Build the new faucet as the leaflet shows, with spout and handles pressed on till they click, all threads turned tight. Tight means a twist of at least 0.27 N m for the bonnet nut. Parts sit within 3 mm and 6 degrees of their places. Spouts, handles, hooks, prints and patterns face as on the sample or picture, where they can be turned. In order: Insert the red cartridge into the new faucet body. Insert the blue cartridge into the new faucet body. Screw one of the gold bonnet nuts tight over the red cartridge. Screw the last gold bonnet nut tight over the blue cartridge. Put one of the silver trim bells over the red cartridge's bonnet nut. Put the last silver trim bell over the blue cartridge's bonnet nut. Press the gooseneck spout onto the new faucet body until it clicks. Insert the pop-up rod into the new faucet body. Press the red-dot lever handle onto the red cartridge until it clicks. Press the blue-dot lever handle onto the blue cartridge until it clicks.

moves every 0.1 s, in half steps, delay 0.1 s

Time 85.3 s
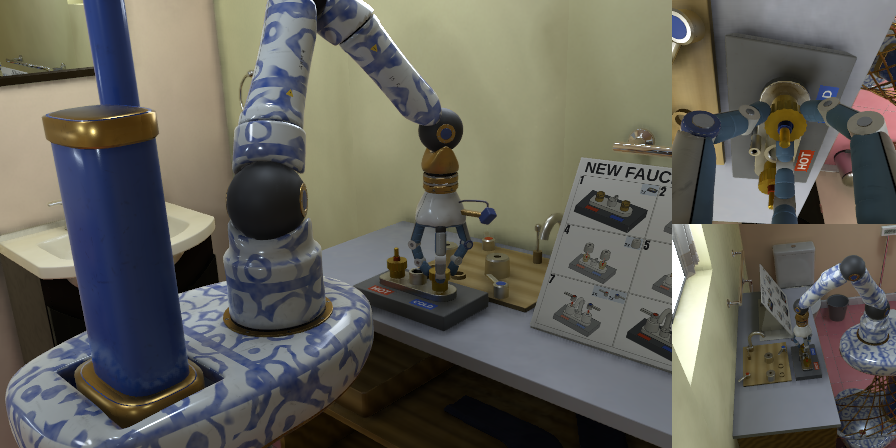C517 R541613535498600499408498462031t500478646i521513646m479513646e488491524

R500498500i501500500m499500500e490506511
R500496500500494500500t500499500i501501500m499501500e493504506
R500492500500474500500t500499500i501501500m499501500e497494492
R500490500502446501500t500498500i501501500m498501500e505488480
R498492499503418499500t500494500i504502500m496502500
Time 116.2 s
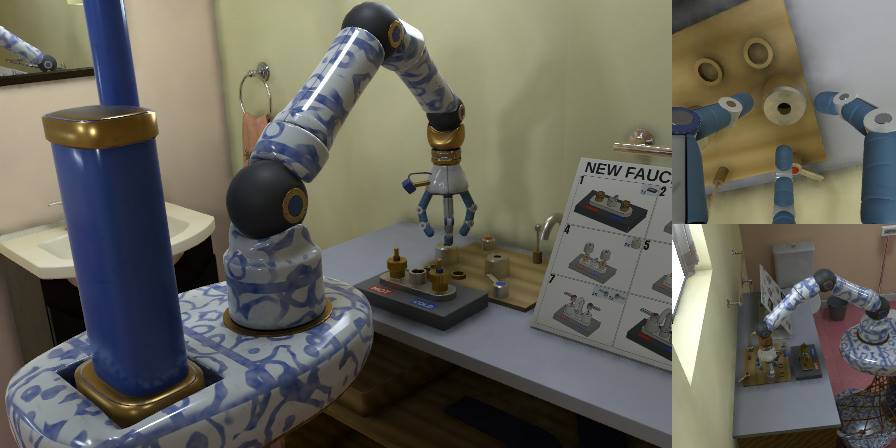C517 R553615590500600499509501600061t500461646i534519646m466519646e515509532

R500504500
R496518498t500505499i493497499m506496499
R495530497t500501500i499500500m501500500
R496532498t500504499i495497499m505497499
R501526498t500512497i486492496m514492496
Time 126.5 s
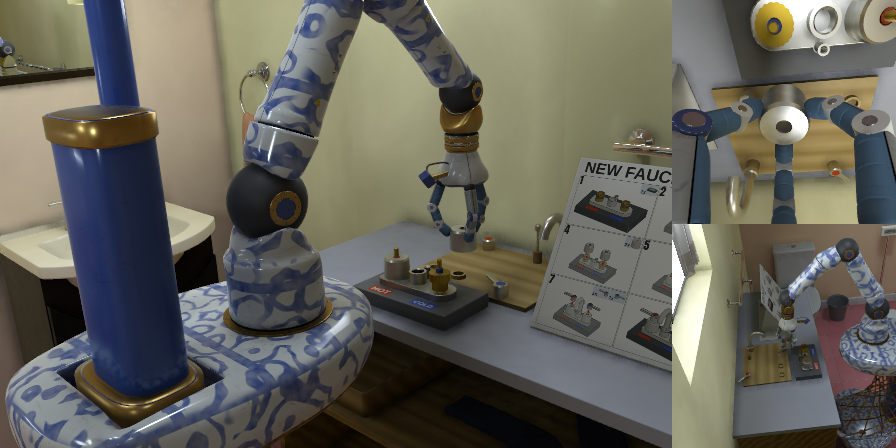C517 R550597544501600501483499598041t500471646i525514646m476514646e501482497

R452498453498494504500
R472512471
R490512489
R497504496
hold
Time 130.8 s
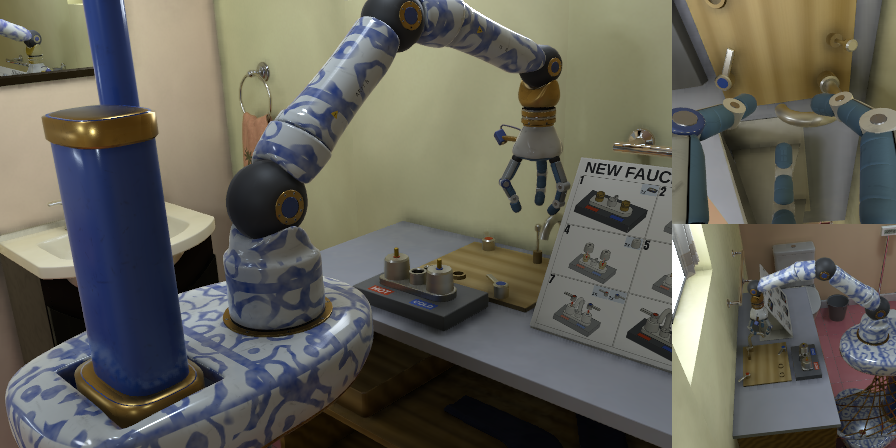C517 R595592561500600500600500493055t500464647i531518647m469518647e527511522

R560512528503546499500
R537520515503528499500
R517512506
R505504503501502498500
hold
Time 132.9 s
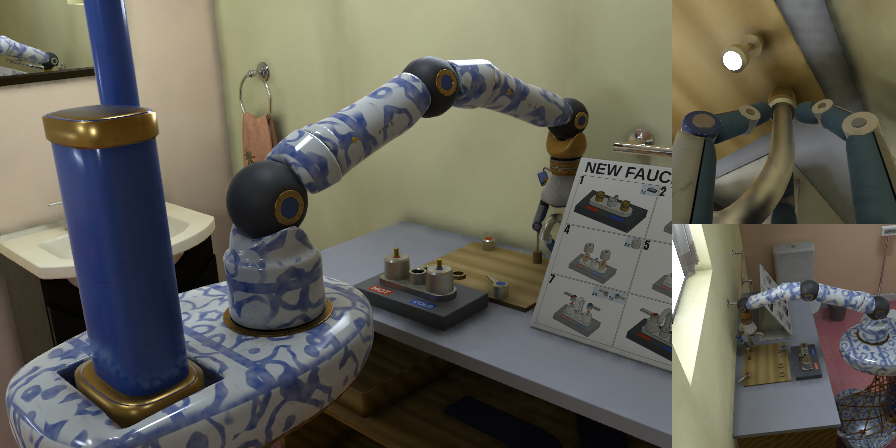C517 R607618567503600502595498469025t500479646i518510646m482510646e537531527

Rt500505500i496498500m504498500
Rt500505500i496498500m504498500
Rt500505500i496498500m504498500
Rt500501500i496498500m504498500
Ri495497500m500499500
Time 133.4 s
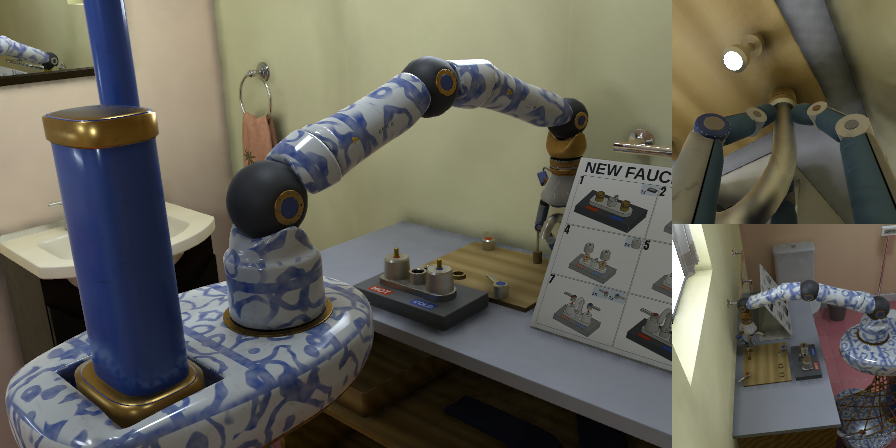C517 R607618567503600502595498469016t500484647i513508647m486508647e537531527

Rt500514493i484491491m516491491
Rt500527483i471483476m530483476
R498498499t500529481i469482472m533481472
R498482499t500525485i472484477m529483477
R498466499
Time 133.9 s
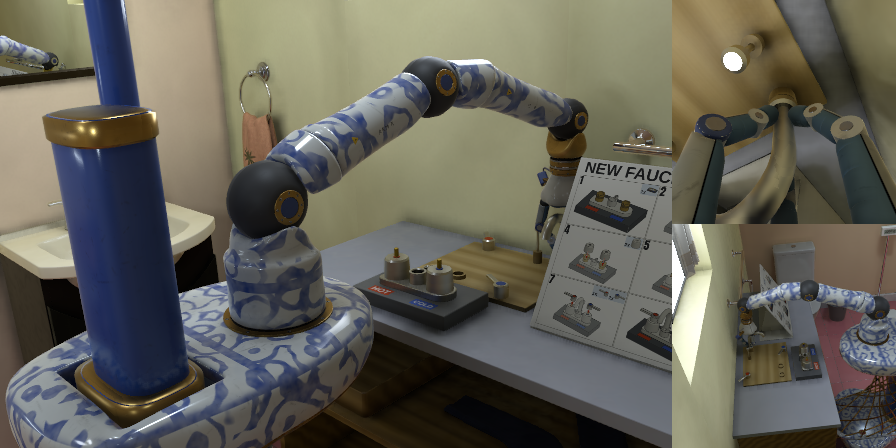C517 R607617567503600502595498469011t500486646i511507646m488508646e536530527

R496458498t500528482i469482472m532481472
R486462496t500529481i468480470m534479470
R463464489t500530480i467480469m534479469
R438464482t500531478i466479467m536478466
R414468472499498502500t500533476i464479464m537478463e434410491
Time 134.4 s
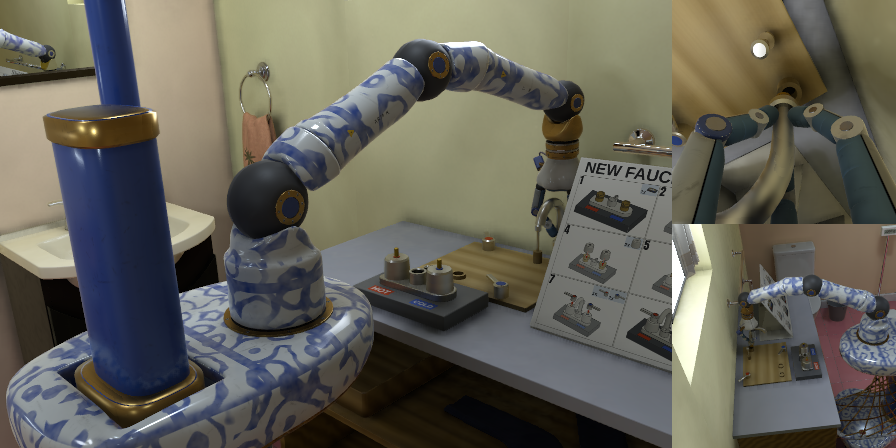C517 R601608565503600502595497469011t500486646i510506646m488507646e529517526

R394474467t500533477
R386480466498500504500
R386482466
R387486467
R386490466496498503500
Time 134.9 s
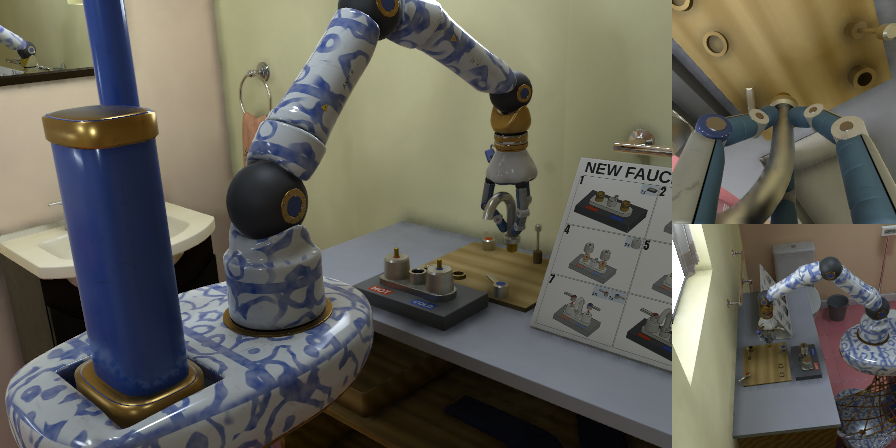C517 R572602556503600502595498469011t500486646i510507646m488507646e508494519

R387492464496498505500
R387494464
R390498466498500504500
R399500470498500504500
R421504476
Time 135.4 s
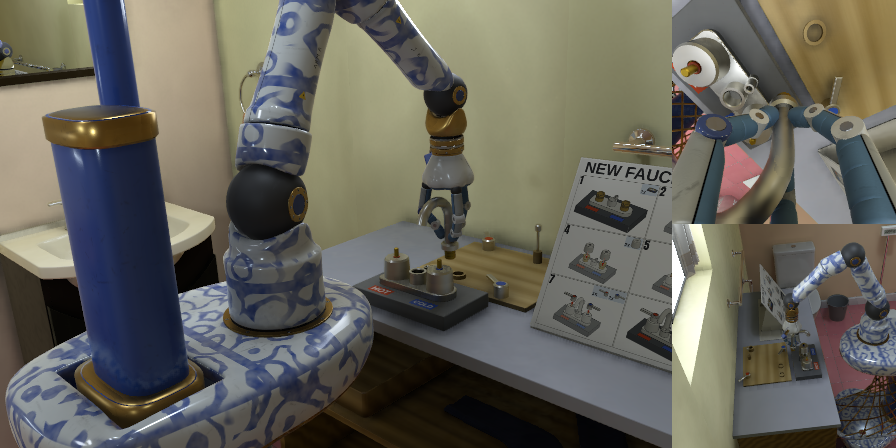C517 R542600547501600501595499470011t500486646i510507646m488507646e492483507

R448508484
R475506492
hold
hold
hold
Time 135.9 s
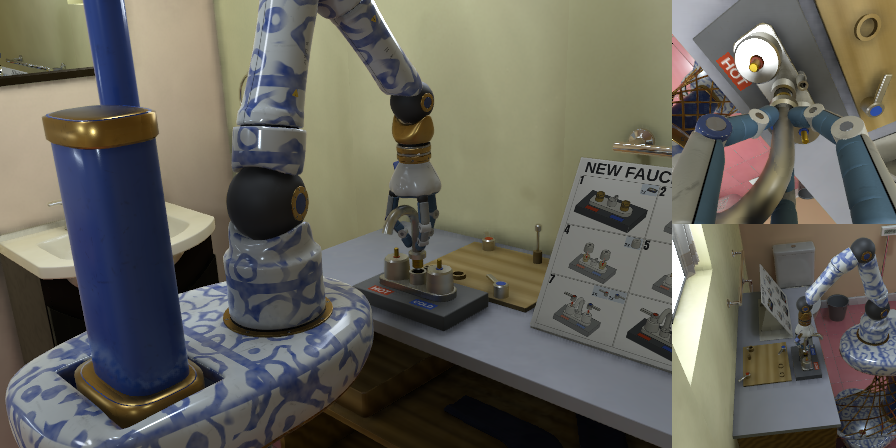C517 R532602544500600500595500470011t500486646i510507646m488507646e489481504

R499502502496500503500
R501506503492500503500t500532477i465478464m537477463
R501508503493502501500
R499510502496502500500
R500510500
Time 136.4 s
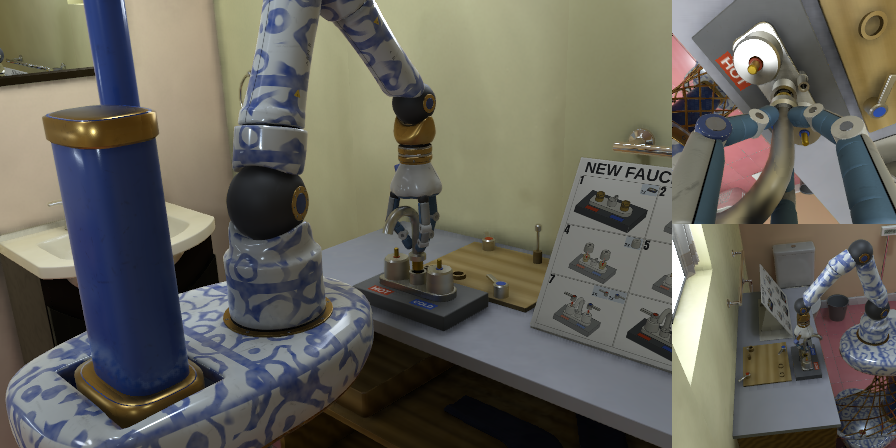C517 R532603545499600496595500469011t500486646i510506646m488507646e490483508

R500510500
R500510500
R500510500
R500510500
R500510500
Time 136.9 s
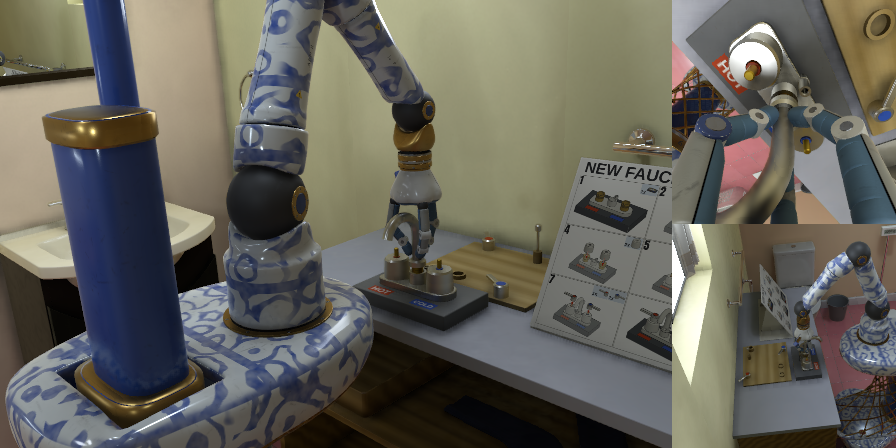C517 R532606545499600496595499469011t500486646i510506646m488507646e491484510

R500508500
R500508500
R500510500
R500510500
R500514500
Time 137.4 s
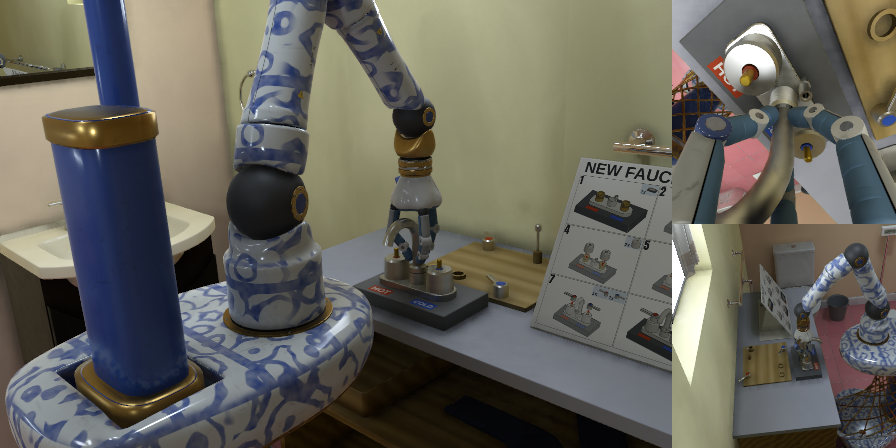C517 R532609544499600496595499469010t500486646i510506645m488507646e492485511

R500516500
R500520500i465479465m538478464
R500526500
R500528500
R502500501
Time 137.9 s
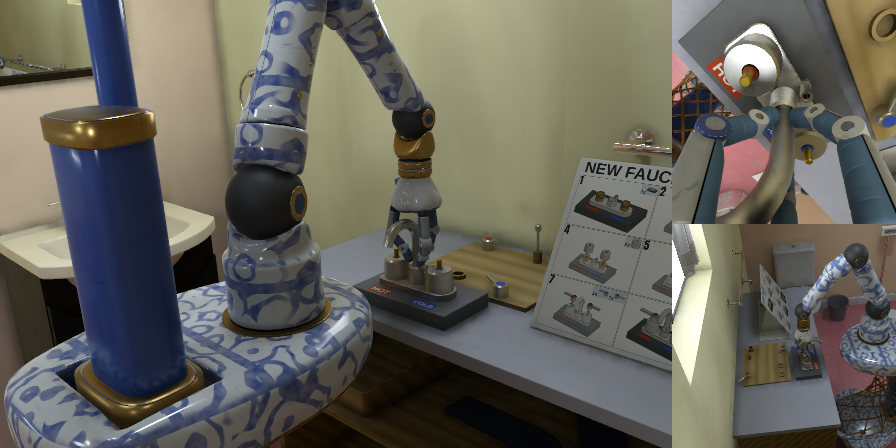C517 R532609544500600496595499469010t500487645i510507644m488508645e493485512

hold
hold
hold
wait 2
R500500500
R500498500
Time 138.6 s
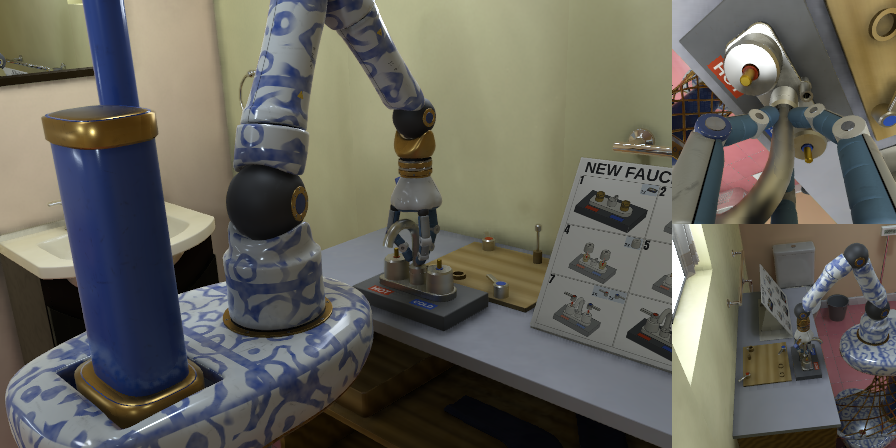C517 R532609544499600496595500469010t500487645i510507645m488508646e492485511

hold
R498496499
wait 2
R500500500t500518490i479488485m522487485
R500502500t500499500i499500500m501500500
Ri501500500m499500500
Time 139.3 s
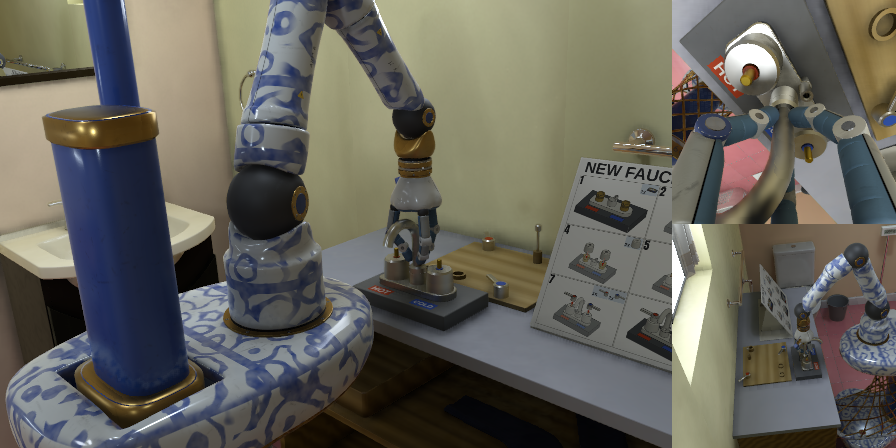C517 R532609544499600496595499469014t500485646i512508645m487509646e492484511

R500500500t500499500i501500500m499500500
R500482500t500499500i501500500m499500500
R500460500t500498500i502501500m499501500
R500442500t500491500i508505500m493504500
R500434500500500500500t500489500i510506500m490506499
R500434500i509505501m492504500
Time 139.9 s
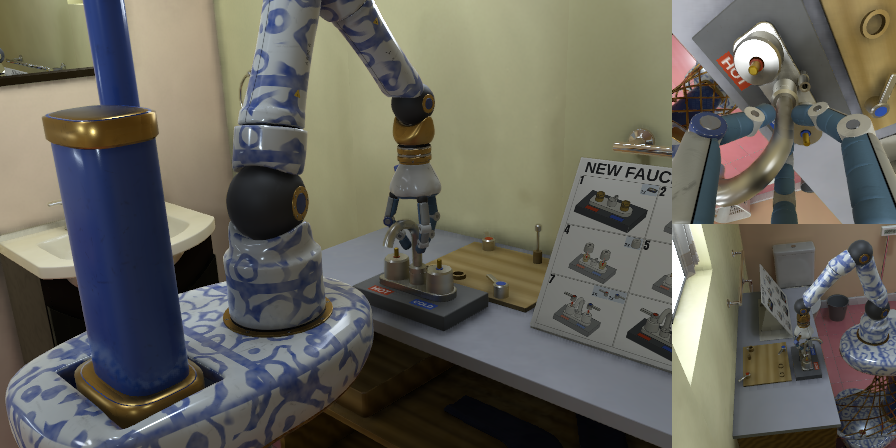C517 R532599545499600496595499469025t500479646i517510646m482511646e488481504

R504440502
R523462513500496500500
R547486527500492500500
R575506542500486500500i501500500
R594514554502480501500
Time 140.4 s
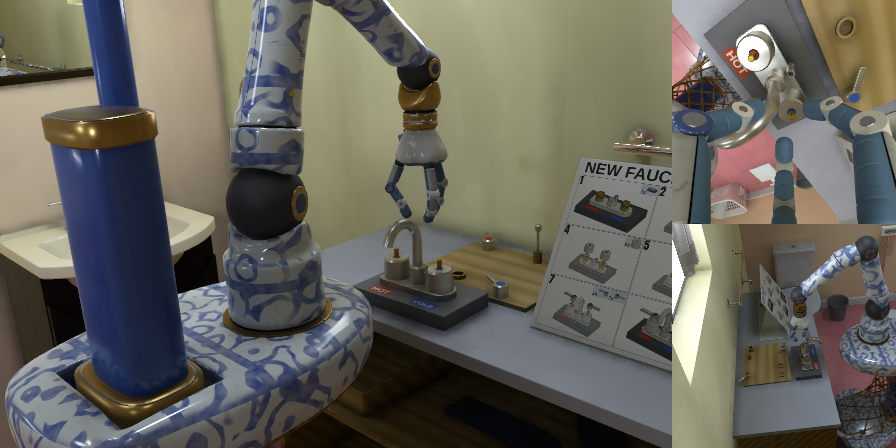C517 R539589549500600496596499473039t500472646i523514646m476514646e491482506

R601518557502476501500
R604520556503472499500
R605524559504470497500
R603524558505470498500
R603526558505470498500
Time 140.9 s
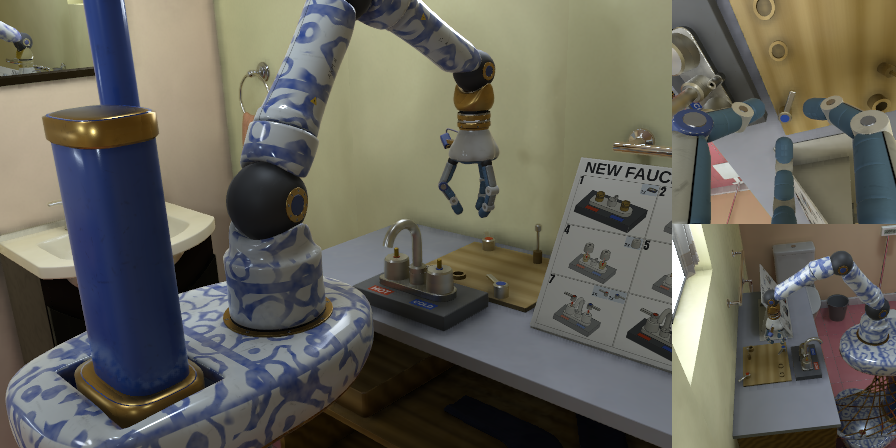C517 R567594564499600497600501498039t500472646i524514646m476514646e510498523

R602528555504472497500
R600528554504474497500
R593528551504478497500
R572528539503486499500
R548524525503492499500
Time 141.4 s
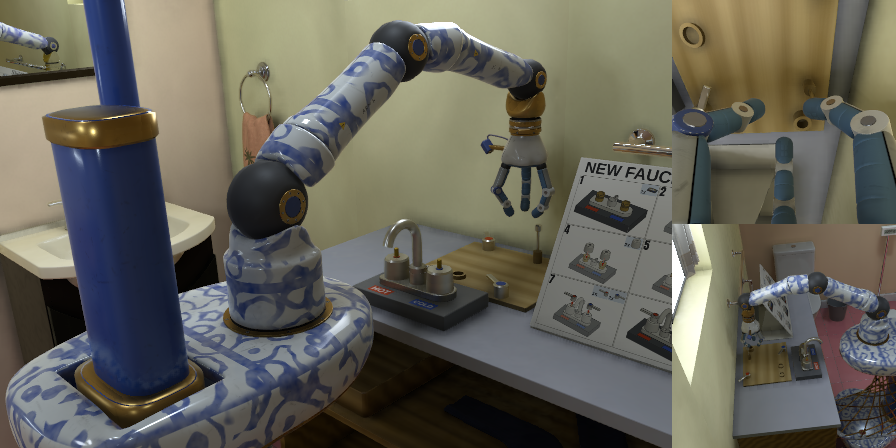C517 R593602578500600499598501521039t500472646i524514646m476514646e530526531

R523514513
R506504505
hold
hold
R501514498501500498500t500501500i498499500m502499500
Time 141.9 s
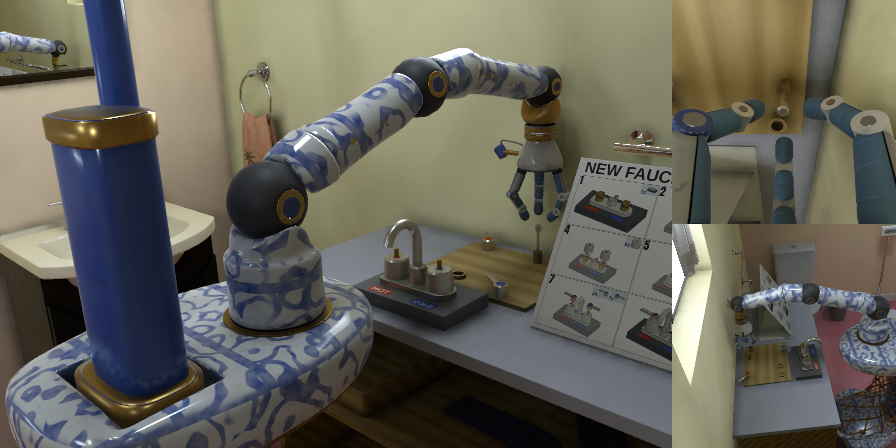C517 R597604581500600500597500524039t500472646i524514646m476514646e533531532

R501528498t500507500i496497500m504498500
R500530500t500504500
R500528500t500504500i496497500m504497500
R500516500t500504500i496498500m504497500
Ri496498500m504498500
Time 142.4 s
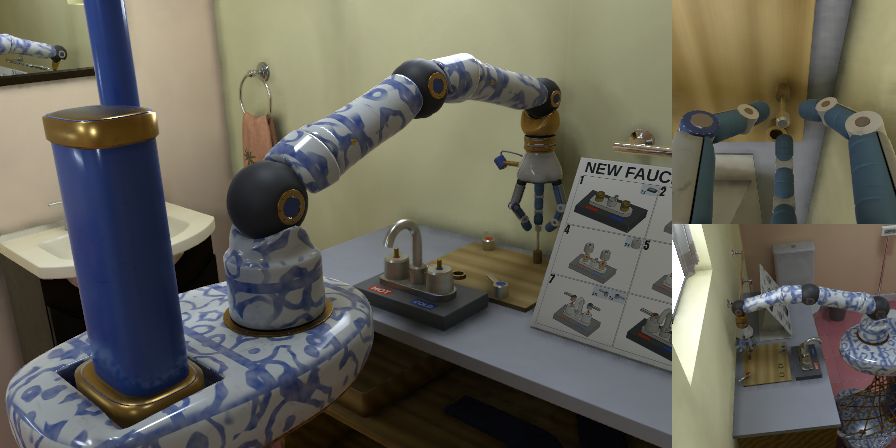C517 R597611581501600500597500524029t500478646i520511647m480511646e533532532

Rt500503499i494497498m505497498
Rt500513494i482490490m517490490
Rt500503501i498499501m503498501
Ri500500503
Rt500499500i499499500m501499500
